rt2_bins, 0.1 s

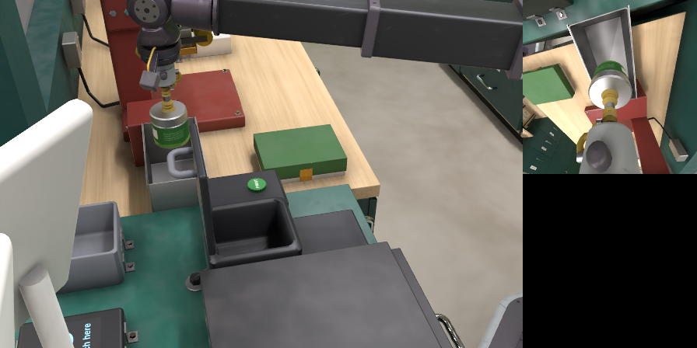R 455 -775 142, 0 0 -100, 71 -71 0, 0. Camera 1104 -129 696, -65 -45 -61, -56 83 -3

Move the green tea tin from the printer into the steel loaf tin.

0 128 128 118 128 128 128 255
